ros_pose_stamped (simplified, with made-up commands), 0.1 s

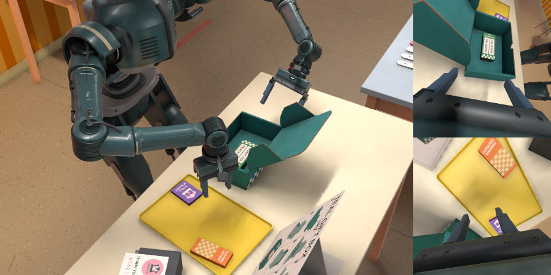R 473 -249 122, 0 1 -100, -54 -84 -1, 59. L 459 151 119, -15 -66 -73, -99 9 11, 104. Base. Camera 989 -1040 1179, -42 61 -68, 84 54 -3
right_pose: {position: {x: 0.4733, y: -0.2489, z: 0.1221}, orientation: {x: -0.960, y: 0.279, z: -0.001, w: 0.003}}
right_gripper: {position: 0.0589}
left_pose: {position: {x: 0.4593, y: 0.1508, z: 0.1189}, orientation: {x: 0.642, y: -0.674, z: 0.204, w: 0.303}}
left_gripper: {position: 0.1038}
base: {forward: 0.0000, left: 0.0000, turn_left: 0.000}

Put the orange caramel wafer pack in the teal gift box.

right_pose: {position: {x: 0.4980, y: -0.2844, z: 0.1221}, orientation: {x: -0.980, y: 0.199, z: -0.001, w: 0.003}}
left_pose: {position: {x: 0.4594, y: 0.1509, z: 0.1189}, orientation: {x: 0.642, y: -0.674, z: 0.204, w: 0.303}}
